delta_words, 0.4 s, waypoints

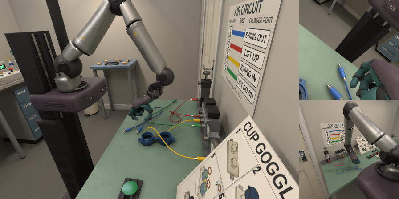R -66 404 622, -1 100 -3, -99 0 17, 14, tips 17 26 106, 17 68 108, 6 43 74, -10 40 66, -21 39 60. Base. Camera 454, -3 43 90, 100 7 0

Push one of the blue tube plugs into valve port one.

R left 6 down 28 away 3 tipaway 1 cw 12 open 1t500500500i500500500m500500500r500500500l501500499 B500500500
